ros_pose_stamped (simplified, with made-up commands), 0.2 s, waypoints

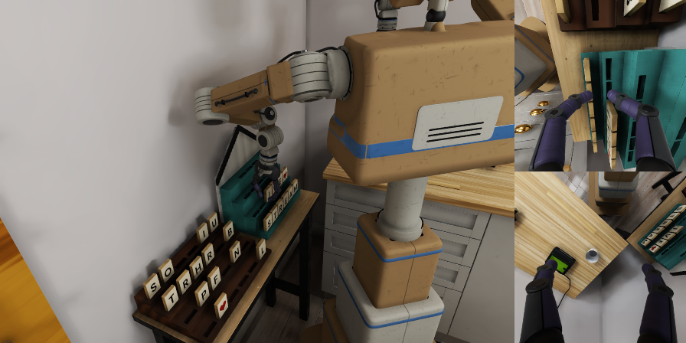R 397 -101 1304, 0 0 -100, 0 100 0, 126, tips 0 -74 146, 0 74 147. L 281 352 948, 7 10 -99, 61 78 12, 22, tips 0 19 146, 0 -19 146. Base. Camera -705 515 1646, 85 -12 -51, -18 -98 -6
right_pose: {position: {x: 0.3969, y: -0.1010, z: 1.3040}, orientation: {x: 0.000, y: -1.000, z: 0.001, w: 0.001}}
right_gripper: {position: 0.1261}
right_thumb: {thumb_x: 0.0000, thumb_y: -0.0744, thumb_z: 0.1461}
right_index: {index_x: 0.0000, index_y: 0.0736, index_z: 0.1467}
left_pose: {position: {x: 0.2806, y: 0.3518, z: 0.9480}, orientation: {x: 0.326, y: 0.943, z: 0.059, w: 0.019}}
left_gripper: {position: 0.0215}
left_thumb: {thumb_x: 0.0000, thumb_y: 0.0191, thumb_z: 0.1460}
left_index: {index_x: 0.0000, index_y: -0.0190, index_z: 0.1465}
base: {forward: 0.0000, left: 0.0000, turn_left: 0.000}

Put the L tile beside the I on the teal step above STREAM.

left_pose: {position: {x: 0.2353, y: 0.3672, z: 0.9349}, orientation: {x: 0.326, y: 0.943, z: 0.060, w: 0.019}}
left_thumb: {thumb_x: 0.0000, thumb_y: 0.0199, thumb_z: 0.1460}
left_index: {index_x: 0.0000, index_y: -0.0194, index_z: 0.1465}
